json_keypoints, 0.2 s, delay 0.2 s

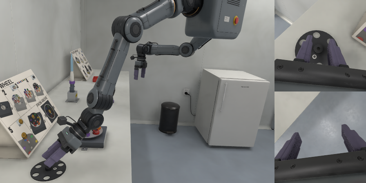R 515 24 164, 1 2 -100, 31 -95 -2, 94. L 65 862 45, 14 76 -63, 98 -18 0, 37. Base. Camera -610 1079 513, 70 -65 -29, -66 -75 7
{"right": {"points": [514.0, 21.4, 284.2, 497.5, 78.4, 165.3, 533.4, -29.8, 163.2]}, "left": {"points": [47.6, 770.5, 120.7, 92.7, 857.1, 45.4, 36.8, 867.4, 45.3]}, "base": [0.0, 0.0, 0.000]}

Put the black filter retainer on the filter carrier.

{"right": {"points": [513.9, 21.8, 284.2, 497.5, 78.8, 165.3, 533.4, -29.3, 163.1]}, "left": {"points": [47.9, 770.5, 111.3, 92.9, 857.2, 36.0, 37.1, 867.5, 36.0]}, "base": [0.1, 0.1, 0.000]}
